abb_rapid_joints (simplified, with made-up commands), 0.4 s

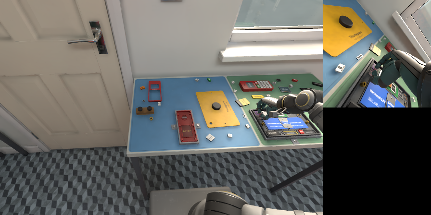R joints 114 58 94 106 -51 48 -12, 410 -275 822, 1 0 -100, 100 0 1, 3, tips 15 27 91, 15 48 92, 5 36 55. Torso joints 356. Base. Head -3 48. Camera 18 154 1327, 67 -4 -74, -5 -100 0
MoveAbsJ [114.4,57.8,94.3,106.2,-50.7,48.2,-11.6], v10, fine, tool0;
g_MoveTo 2.7;
Set_thumb [14.7,26.9,90.7];
Set_index [15.2,48.0,92.4];
Set_middle [5.5,36.4,54.7];
Set_torso [356.0];
Set_base [0.0,0.0,0.0];
Set_head [-3.0,48.0];

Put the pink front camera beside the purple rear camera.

MoveAbsJ [114.0,58.6,93.4,107.1,-52.9,47.6,-10.6], v30, fine, tool0;
g_MoveTo 0.3;
Set_thumb [15.4,32.3,88.6];
Set_index [16.5,43.9,89.8];
Set_middle [5.4,36.4,55.4];
Set_torso [355.0];
Set_base [0.0,0.1,0.0];
Set_head [-3.2,48.1];
